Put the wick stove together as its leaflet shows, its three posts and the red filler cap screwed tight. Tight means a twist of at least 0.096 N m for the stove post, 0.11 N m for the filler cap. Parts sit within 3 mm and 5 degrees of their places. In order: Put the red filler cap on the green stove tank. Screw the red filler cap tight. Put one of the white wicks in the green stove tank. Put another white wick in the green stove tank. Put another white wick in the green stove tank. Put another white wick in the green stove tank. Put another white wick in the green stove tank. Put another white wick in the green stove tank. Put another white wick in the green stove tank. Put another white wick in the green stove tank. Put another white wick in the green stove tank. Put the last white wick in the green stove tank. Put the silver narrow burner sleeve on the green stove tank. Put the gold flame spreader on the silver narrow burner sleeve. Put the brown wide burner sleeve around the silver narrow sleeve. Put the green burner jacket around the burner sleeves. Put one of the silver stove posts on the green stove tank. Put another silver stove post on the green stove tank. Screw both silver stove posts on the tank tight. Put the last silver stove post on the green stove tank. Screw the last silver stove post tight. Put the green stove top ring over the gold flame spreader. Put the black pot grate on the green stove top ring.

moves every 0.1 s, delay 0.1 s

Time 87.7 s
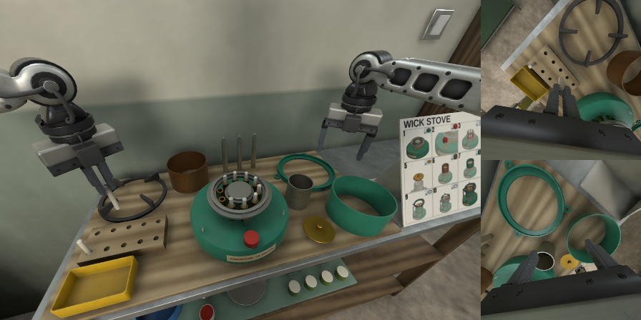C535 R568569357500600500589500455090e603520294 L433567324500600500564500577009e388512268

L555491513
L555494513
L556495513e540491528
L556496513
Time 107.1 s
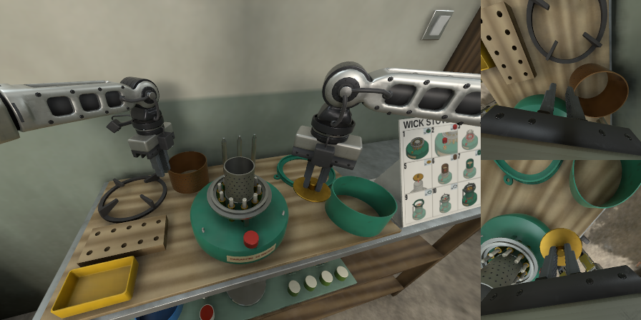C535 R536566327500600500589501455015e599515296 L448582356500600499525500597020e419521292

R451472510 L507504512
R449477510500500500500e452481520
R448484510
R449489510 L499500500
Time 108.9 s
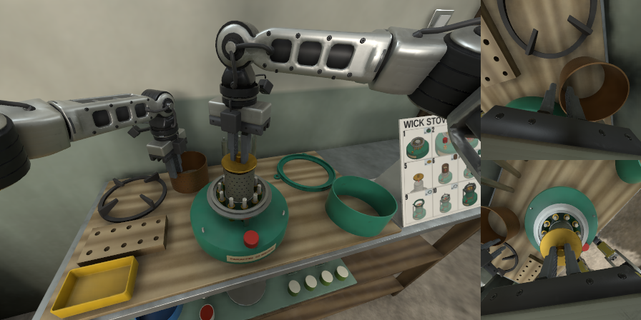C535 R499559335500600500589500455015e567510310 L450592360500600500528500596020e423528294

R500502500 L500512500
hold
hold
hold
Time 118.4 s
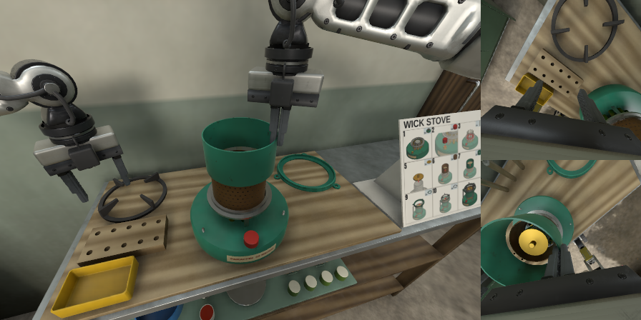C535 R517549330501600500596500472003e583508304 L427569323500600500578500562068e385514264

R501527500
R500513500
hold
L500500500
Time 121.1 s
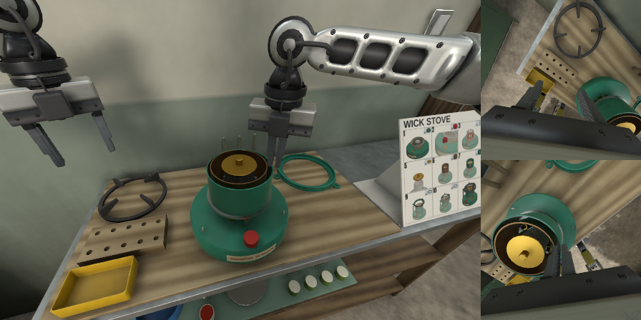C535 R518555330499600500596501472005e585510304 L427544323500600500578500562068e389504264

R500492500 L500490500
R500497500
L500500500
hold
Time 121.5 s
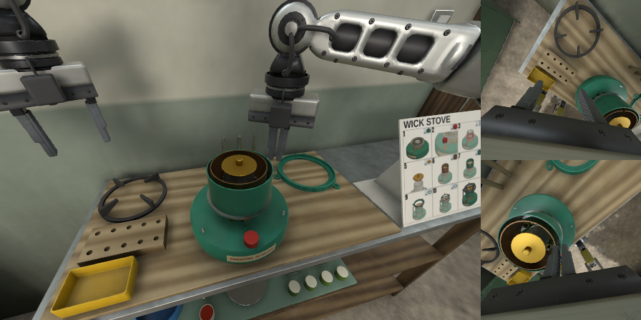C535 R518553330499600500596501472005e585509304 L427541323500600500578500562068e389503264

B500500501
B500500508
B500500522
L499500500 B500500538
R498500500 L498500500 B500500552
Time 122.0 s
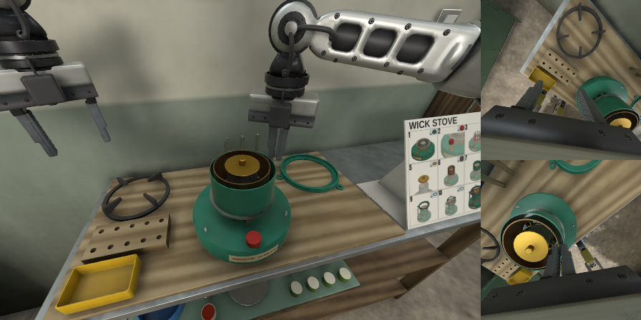C535 R518553330499600500596501472005e583509305 L427541323500600500578500562068e388503262

L498500499 B500500562
L499500499500499500500 B500500569
B500500571
L500500500 B500500569
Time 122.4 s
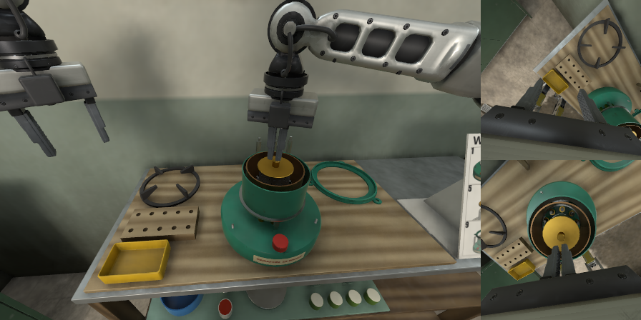C535 R517553330499600500596501472005e582509306 L427541322500600500578500563068e388503260

B500500564
B500500555
B500500542
L501500500 B500500526
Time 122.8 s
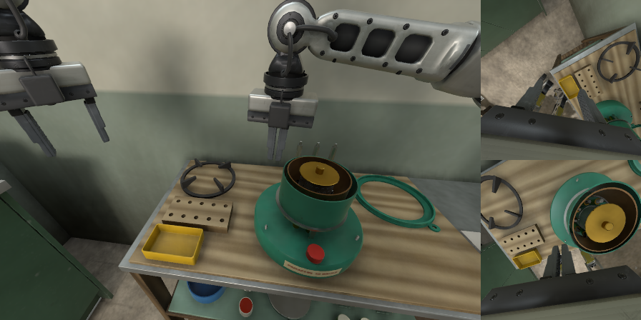C535 R517553330500600500596500472005e583509305 L427541323500600500578500563068e388503262

R501500500 B500500511
R502500500 L502500501500501500500
hold
hold
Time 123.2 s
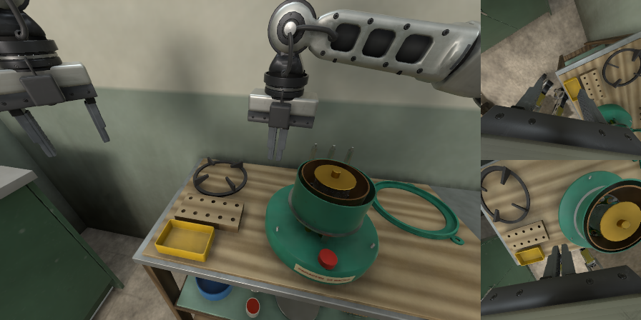C535 R518553330499600500596501472005e585510304 L427542323500600500578500562068e389503264

hold
R508503509500502500500
R517506519500504500500
R525509529500505500500
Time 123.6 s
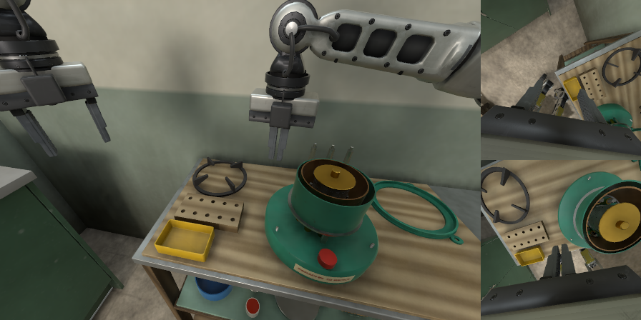C535 R520554332499600500596501470005e586511303 L427542323500600500578500562068e389503264

R530510535500506500525
R533511538500507500500
R534512539500507499500
R533512539500507499500
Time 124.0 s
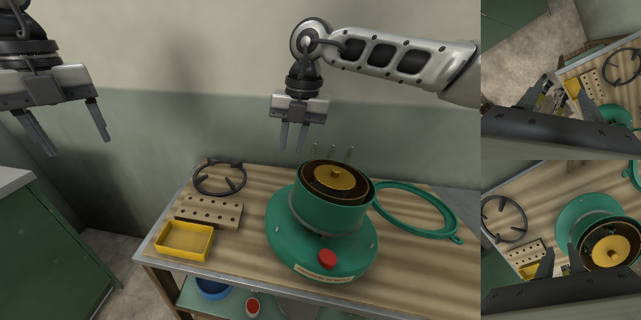C535 R533558347499600500592501462030e589515303 L427542323500600500578500562068e389503264

R533511539501507500500
R533511538501507500500
R533512538500507499500
R532511538500507499500
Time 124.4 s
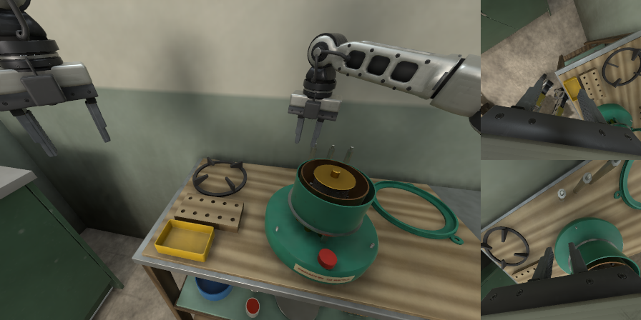C535 R548563363499600499588500452030e587518305 L427541323500600500578500562068e389503264

R530510537501506500500
R524508529501505500500
R516506520501504499500
R507502510
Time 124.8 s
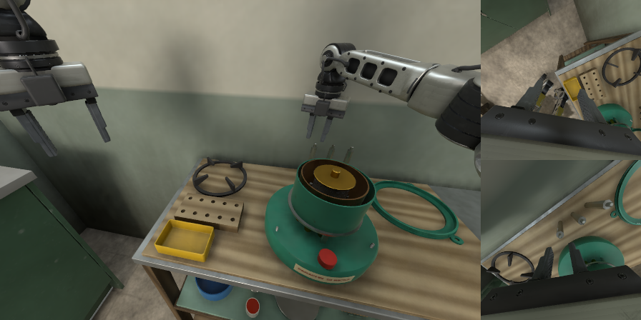C535 R560567377500600499583500445030e579521309 L427541323500600500578500562068e389503264

R502501503
hold
hold
hold
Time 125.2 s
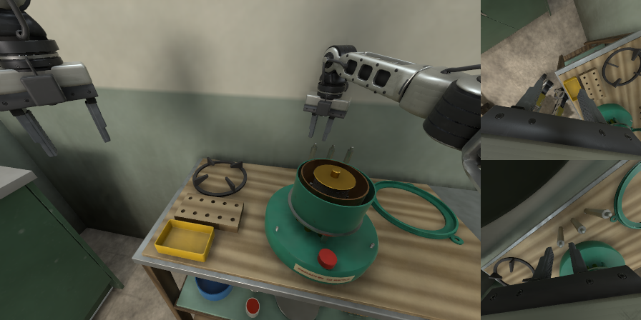C535 R561568378500600500583500444030e579521309 L427541323500600500578500562068e389503264

R499510500
R498522499
R499531499
R500531500
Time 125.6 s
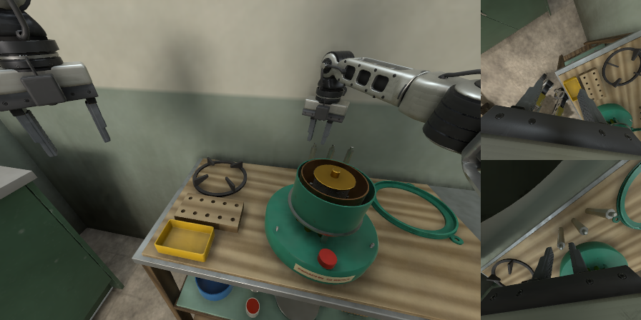C535 R560574378500600500583500444030e581525309 L427542323500600500578500562068e389503264

R500524500
R500514500
R500506500
hold
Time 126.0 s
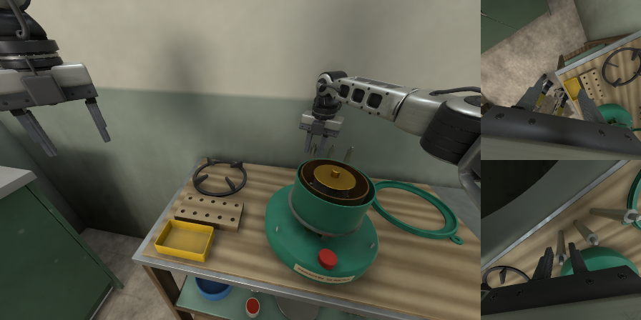C535 R560583378500600500583500444030e581528309 L427542323500600500578500562068e389503264

hold
R500500500500500500480
hold
hold
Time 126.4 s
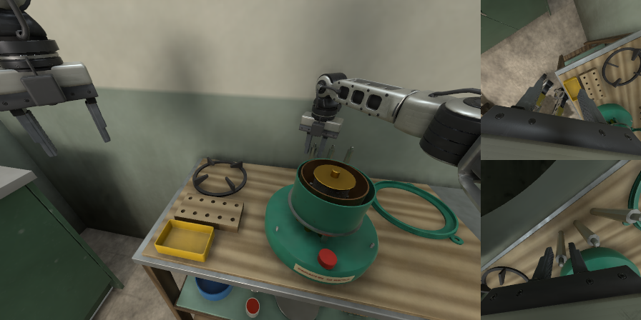C535 R561583378500600500583500444017e581528309 L427542323500600500578500562068e389503264

hold
hold
R500500500500500500492
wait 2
R500486500
R498473499
R491464496e497480499
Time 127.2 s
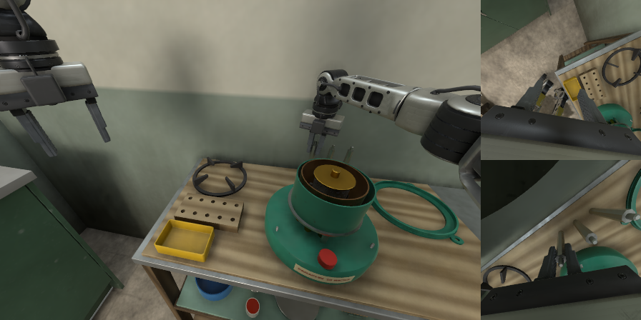C535 R560577378500600500583500444017e581525309 L427542323500600500578500562068e389503264

R481464491
R469469483
R461476476
R459482470
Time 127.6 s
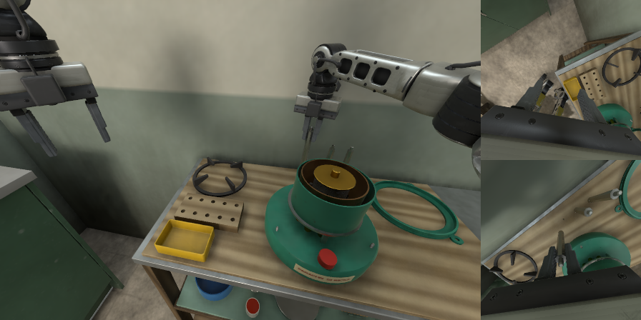C535 R548564371501600500583500444017e581518308 L427542323500600500578500562068e389503264

R459487466
R463491462
R466492459
R470493455
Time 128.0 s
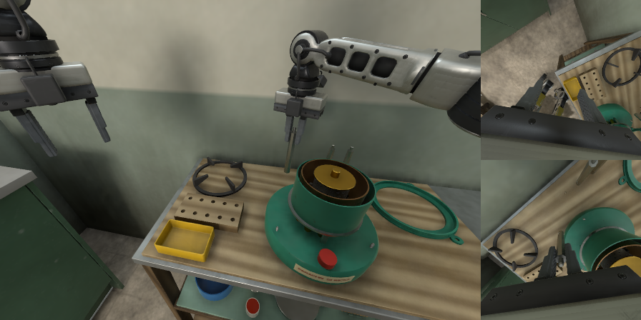C535 R532560356501600501583500444017e583515306 L427542323500600500578500562068e389503264

R474495452e508492494
R480496449499500501500e510492493
R485497447e512494492
R490498447e511495492
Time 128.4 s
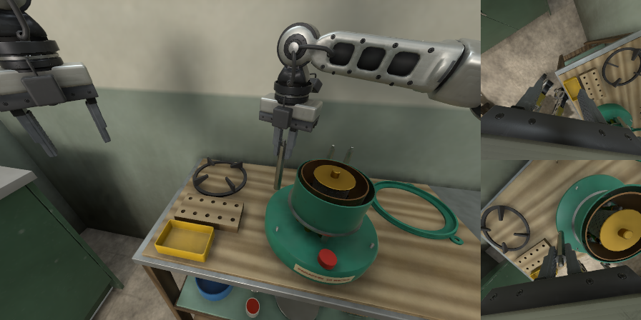C535 R523558334500600501583500444017e587512303 L427542323500600500578500562068e389503264

R493499449
R497500458
R500500471
R500500485
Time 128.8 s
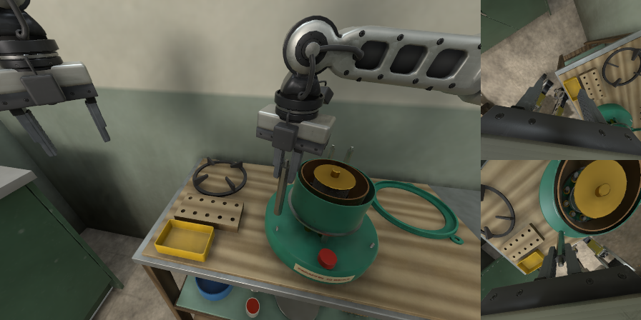C535 R521558316500600500583500444017e591511301 L427541323500600500578500562068e389503264

hold
hold
hold
hold
hold
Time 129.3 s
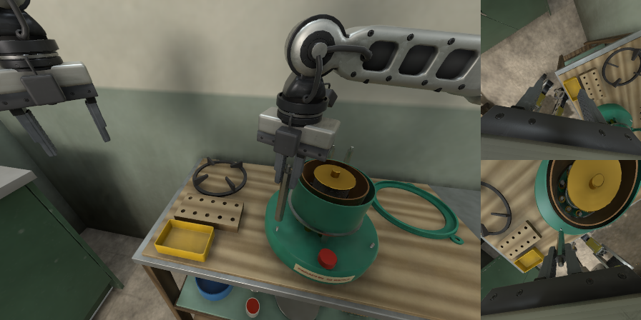C535 R521558315500600500583500444017e591511300 L427541323500600500578500562068e389503264

hold
R501509501
R501519501
R501521500
R500517500
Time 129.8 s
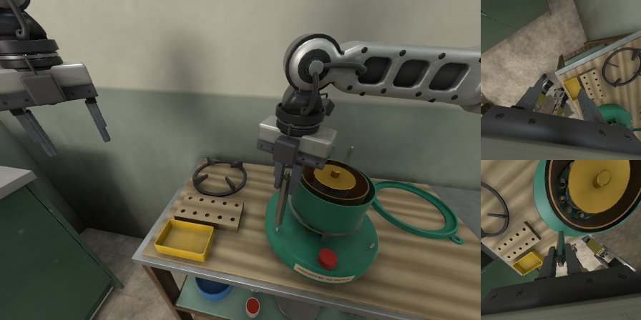C535 R521564315500600500583500444017e592513301 L427541323500600500578500562068e389503264

R500513500
R500510499
R500505499
hold
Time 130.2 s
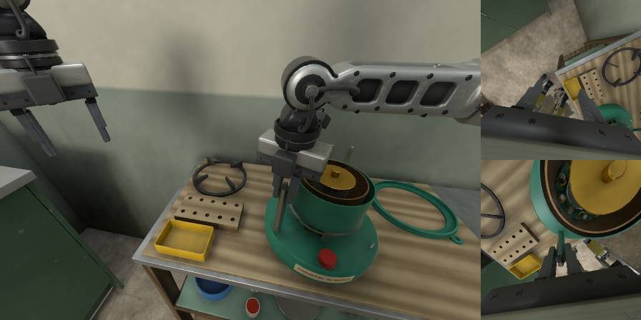C535 R521568315500600500583500444017e592515301 L427541323500600500578500562068e389503264

hold
R500501500500523500500e500496499
R500501500500545500500
R500501500500554500500
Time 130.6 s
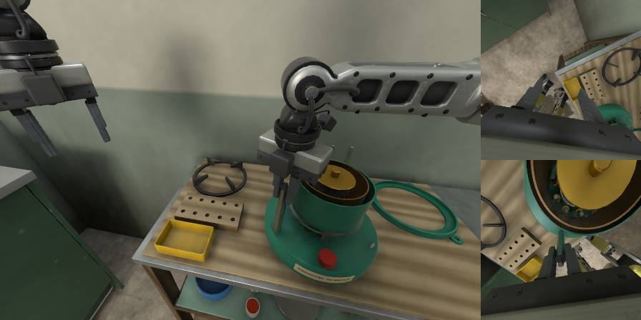C535 R521568315500600500561500421017e592514301 L427541323500600500578500562068e389503264

R500501500500555500500e499493498
R500501500500555500500
R499501500500551500500
R499501500500532500500
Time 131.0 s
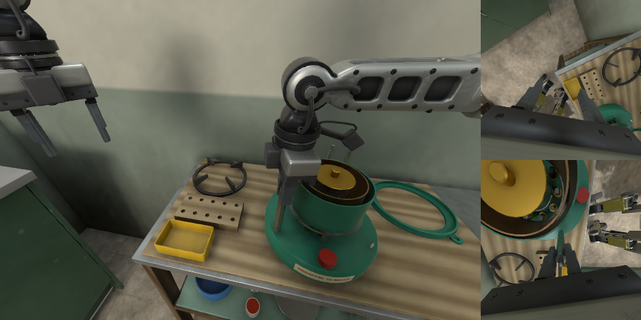C535 R521568315500600500486500401017e592512301 L427541323500600500578500562068e389503264

R500501500500512500500
hold
hold
R500500500500500500500
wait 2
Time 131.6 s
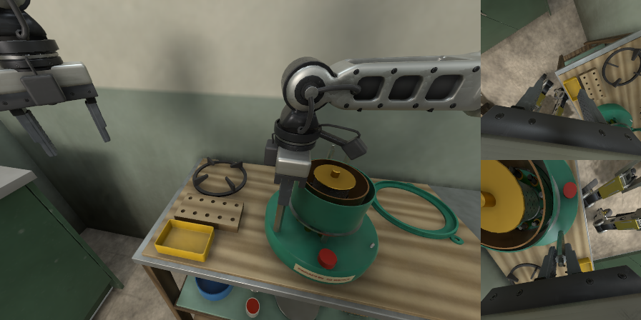C535 R521568315500600500475500403017e592511300 L427541323500600500578500562068e389503264

hold
R500500500500500500515
R500500500500500500509
R500499500
R500489500500499500500
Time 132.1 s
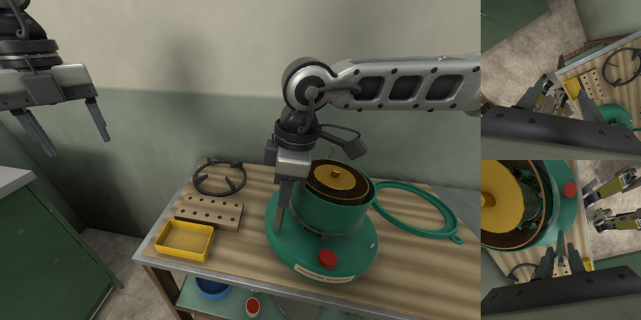C535 R521568315500600500475500403026e592511300 L427541323500600500578500562068e389503264

R500475501
R501465502500498500500
R504461505500497500500
R513469515500492500500
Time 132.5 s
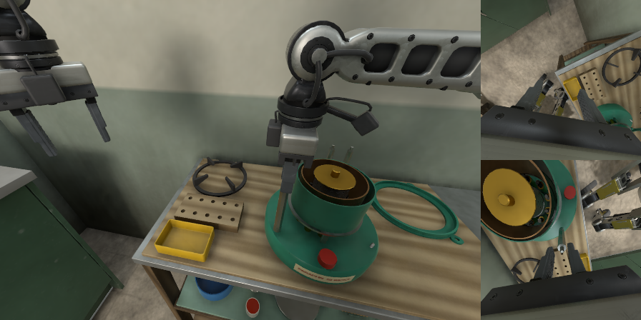C535 R522555316500600500478500403026e592507299 L427541323500600500578500562068e389503264

R522482525500485500500
R527494531500482500500
R528501533500481500504
R529505533500480499500e509509497
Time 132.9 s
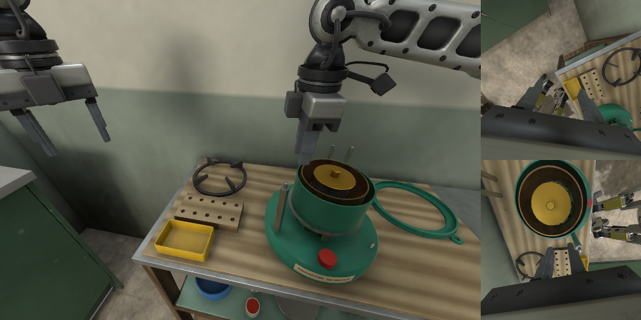C535 R533550328499600500502500400030e596510297 L427541323500600500578500562068e389503264

R529507533500480499500e507506497
R529509533500480500500
R528510533501480500500
R528511533501481500500
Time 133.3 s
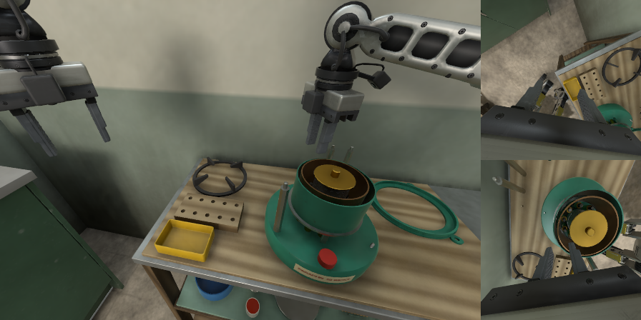C535 R545554342500600500531500405030e599513296 L427541323500600500578500562068e389503264

R528511533501481499500
R529512533500480499500
R528512533500480500500
R528513533501480500500
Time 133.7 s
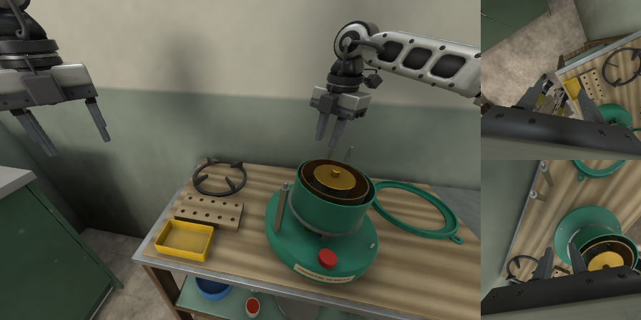C535 R558559357500600499557499418030e597517298 L427541323500600500578500562068e389503264

R528514533501480500500
R528514533501480500500
R527515532501481500500
R522512527501484499500
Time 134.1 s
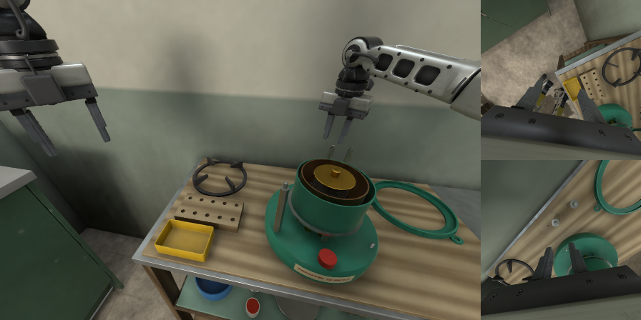C535 R570565370499600499578500437030e592520303 L427541323500600500578500562068e389503264

R516509520501488499500
R508505511501493499500
R502501504
hold
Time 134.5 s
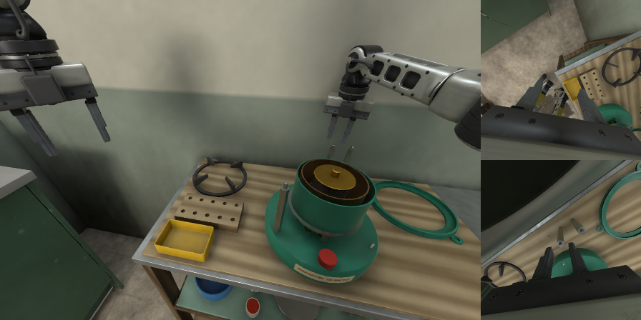C535 R575567376500600500585500447030e588521305 L427541323500600500578500562068e389503264

R500499500500500500500
hold
hold
R498511500
R497523499
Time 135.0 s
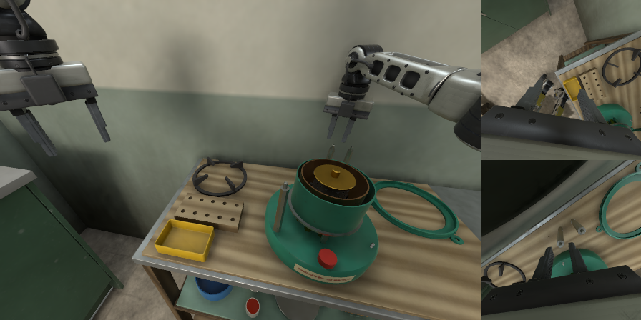C535 R575568376500600500585500447030e588522305 L427541323500600500578500562068e389503264

R499532499500500501500
R500532500
R499524500
R499514500
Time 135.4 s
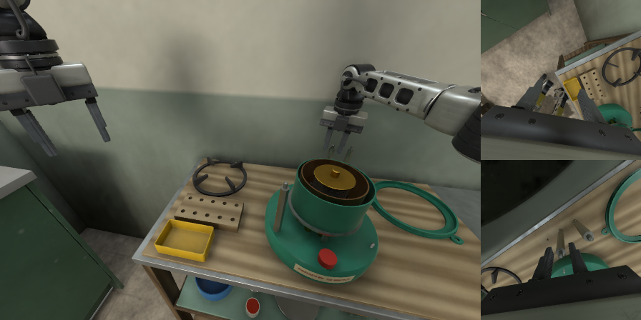C535 R574580375499600500585500447030e590528305 L427541323500600500578500562068e389503264

R500506500
hold
hold
R500500500500500500480
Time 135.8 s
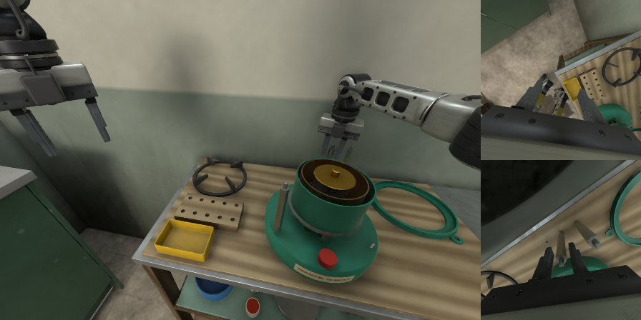C535 R574583375499600500585500447030e590528305 L427541323500600500578500562068e389503264

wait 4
R500500500500500500492
hold
hold
R500487500 L512501499500487500500
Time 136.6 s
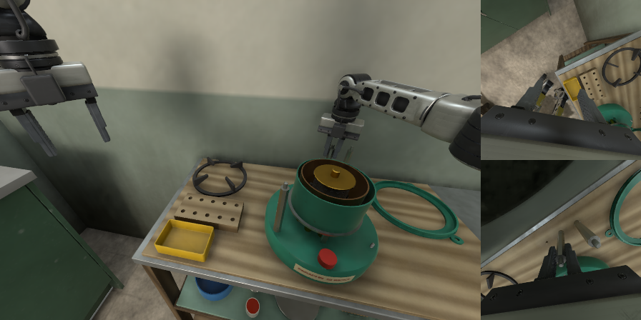C535 R574583375500600500585500447017e590528305 L427541323500600500578500562068e389503264

R501474499 L525503498500471500500
R505465493500498500500 L538504497500458500500
R510464484500495500500 L545505497500449500462e520485512
R515469471500490500500 L548506496500445500500e524482512
